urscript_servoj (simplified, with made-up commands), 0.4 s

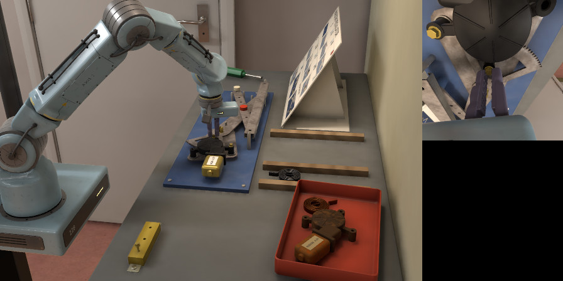R joints -14 43 36 99 -48 57 -57, 473 328 56, 0 0 -100, -96 -30 0, 8. Torso joints 572. Base. Camera 768 -1007 727, -19 87 -46, 98 20 -4
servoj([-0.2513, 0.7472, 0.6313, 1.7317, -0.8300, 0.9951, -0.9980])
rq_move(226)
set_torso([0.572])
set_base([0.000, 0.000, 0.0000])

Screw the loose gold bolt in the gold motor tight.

servoj([-0.3792, 0.7064, 0.4310, 1.7164, -0.6363, 0.9351, -0.2330])
rq_move(255)
